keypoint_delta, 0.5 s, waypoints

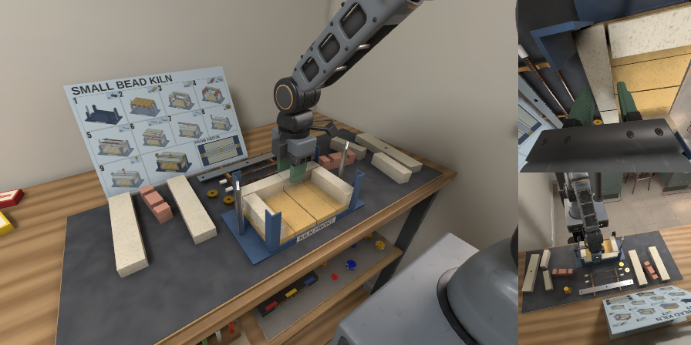R 73 327 476, 0 100 0, 52 0 -85, 39. Base. Camera 410, -1 57 82, 100 1 0

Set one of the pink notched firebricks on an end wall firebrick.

R517444515499499504502499495 B500500500
